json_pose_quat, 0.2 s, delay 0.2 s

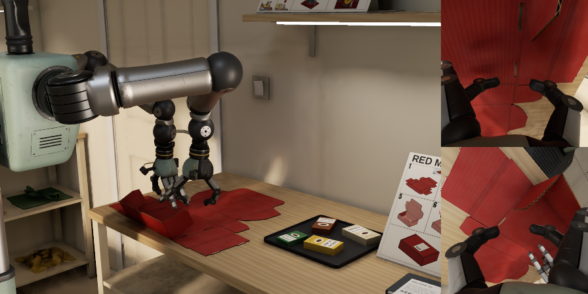R 485 -139 98, -7 9 -99, -70 71 11, 48, tips 0 -34 129, 23 101 131, 0 32 131, -23 102 129. L 549 115 43, 0 10 -99, 5 99 10, 47, tips 0 33 129, 23 -100 131, 0 -31 130, -23 -104 128. Base. Camera -554 -1476 685, 63 74 -24, 75 -66 -3
{"right": {"position": [0.485, -0.139, 0.098], "rotation": [0.016, 0.378, -0.924, -0.055], "gripper": 0.048, "thumb": [0.000, -0.034, 0.129], "index": [0.023, 0.101, 0.131], "middle": [0.000, 0.032, 0.131], "ring": [-0.023, 0.102, 0.129]}, "left": {"position": [0.549, 0.115, 0.043], "rotation": [0.001, -0.026, -0.998, -0.052], "gripper": 0.047, "thumb": [0.000, 0.033, 0.129], "index": [0.023, -0.100, 0.131], "middle": [0.000, -0.031, 0.130], "ring": [-0.023, -0.104, 0.128]}, "base": [0.000, 0.000, 0.000]}

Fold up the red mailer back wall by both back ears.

{"right": {"position": [0.545, -0.176, 0.091], "rotation": [0.007, 0.167, -0.983, -0.072], "index": [0.023, 0.104, 0.127], "ring": [-0.023, 0.103, 0.129]}, "left": {"position": [0.582, 0.149, 0.051], "rotation": [0.002, -0.027, -0.999, 0.037], "gripper": 0.048, "thumb": [0.000, 0.033, 0.130], "index": [0.023, -0.103, 0.129], "ring": [-0.023, -0.103, 0.129]}}
